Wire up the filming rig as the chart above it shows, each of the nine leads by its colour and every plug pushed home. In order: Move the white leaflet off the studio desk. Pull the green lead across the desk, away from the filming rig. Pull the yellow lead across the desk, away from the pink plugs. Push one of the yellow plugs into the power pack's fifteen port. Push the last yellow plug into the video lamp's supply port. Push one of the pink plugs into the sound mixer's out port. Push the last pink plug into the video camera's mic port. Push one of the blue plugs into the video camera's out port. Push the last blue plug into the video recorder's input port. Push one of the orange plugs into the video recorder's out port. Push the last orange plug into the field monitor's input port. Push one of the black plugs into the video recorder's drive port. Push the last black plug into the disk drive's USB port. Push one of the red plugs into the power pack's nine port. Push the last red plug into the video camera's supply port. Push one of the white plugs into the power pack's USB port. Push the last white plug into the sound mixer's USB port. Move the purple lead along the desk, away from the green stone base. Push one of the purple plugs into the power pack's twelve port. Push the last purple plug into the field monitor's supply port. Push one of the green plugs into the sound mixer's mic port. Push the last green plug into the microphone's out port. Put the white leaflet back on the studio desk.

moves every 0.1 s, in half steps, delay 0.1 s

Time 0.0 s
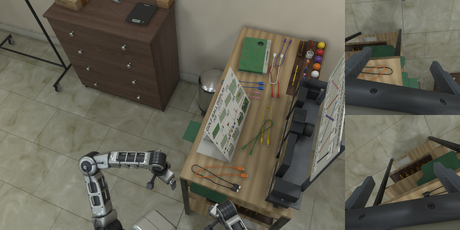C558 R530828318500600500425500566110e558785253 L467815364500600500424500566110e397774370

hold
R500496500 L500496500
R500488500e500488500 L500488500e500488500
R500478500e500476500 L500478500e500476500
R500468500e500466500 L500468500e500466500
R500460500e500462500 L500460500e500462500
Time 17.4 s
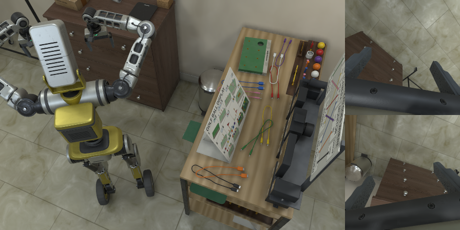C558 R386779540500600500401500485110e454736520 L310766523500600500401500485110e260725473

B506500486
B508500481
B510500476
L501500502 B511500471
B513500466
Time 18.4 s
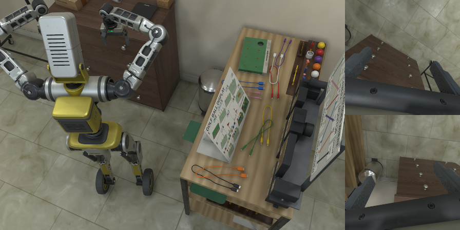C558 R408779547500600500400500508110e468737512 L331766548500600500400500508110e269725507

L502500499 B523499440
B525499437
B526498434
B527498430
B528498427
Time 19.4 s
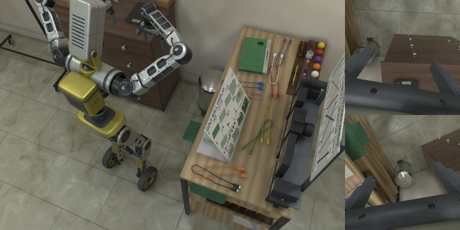C558 R461779541500600500419500559110e494737481 L395766582500600500419500559110e320725578

B533497416
B533498416
B533498415
B533497415
B533497415
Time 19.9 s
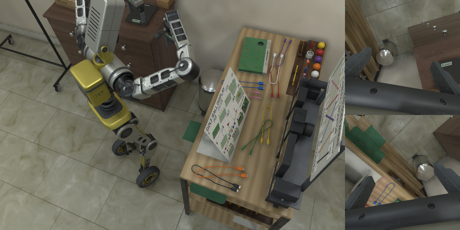C558 R488779525500600500442500581110e501737457 L439766584500600500442500581110e366725605

B533497416
B532498417
B532498419
B531498420
B531498421
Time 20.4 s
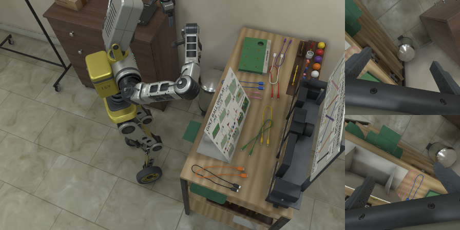C558 R509779501500600500471500596110e499737433 L481766573500600500471500596110e419725615

B530498424
B529498427
B527498429
B526498432
B525498435
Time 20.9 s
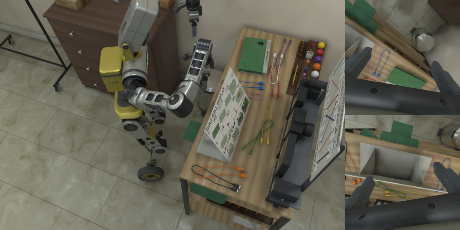C558 R520779475500600500499500600110e491737412 L513766552500600500499500600110e467725610

B524499439
B522499443
B521499447
L498500501 B519499451
B517499456
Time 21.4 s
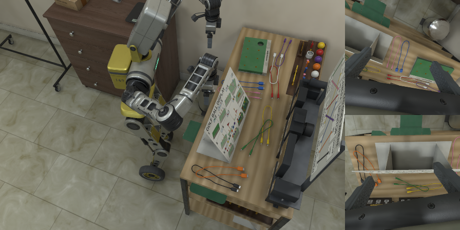C558 R523779453500600500521500598110e481737398 L534766530500600500521500598110e502725596

R501500502 B515500461
L499498503 B514500465
B512500470
B510500475
B508500480
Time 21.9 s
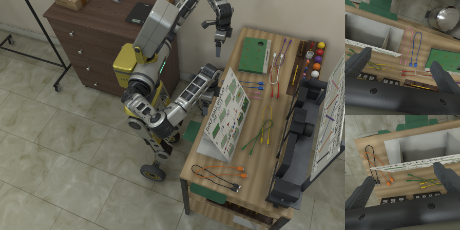C558 R523779440500600500534500594110e473737390 L544766514500600500534500594110e523725583

B506500485
R501500502 B503500491
B501500496
hold
hold
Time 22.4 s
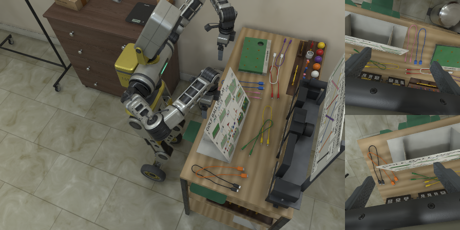C558 R522779436500600500538500592110e470737388 L546766509500600500538500593110e529725578

hold
hold
R499500503502500499500
R499500509506498500500
R497502519513498501500
R495502530522496500500e491504493
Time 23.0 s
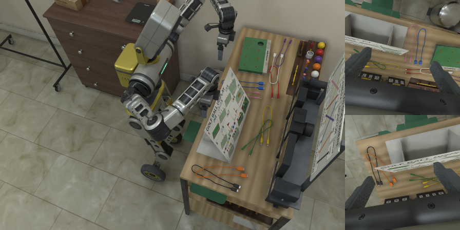C558 R522779437500600502537498593110e470737388 L546766510500600500538500593110e529725578

R492498540530496499500e486502491
R490492551537496500500e484508487
R489486560545496499500e485514484
R491476568552498496500e480516482
R492462572559500496500e477516481
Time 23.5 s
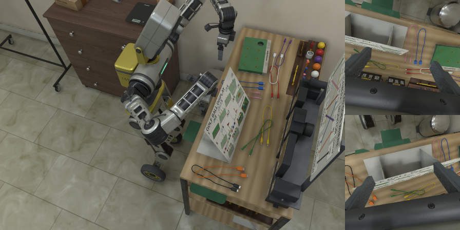C558 R520777451500593537534465587110e467739385 L546766510500600500538500593110e529725578

R494448571565504496500e475520480
R498430565569510496500e470522478
R505414556573516495500e468524478
R516400541576522496500e466524479
R527390519577530498500e464526480
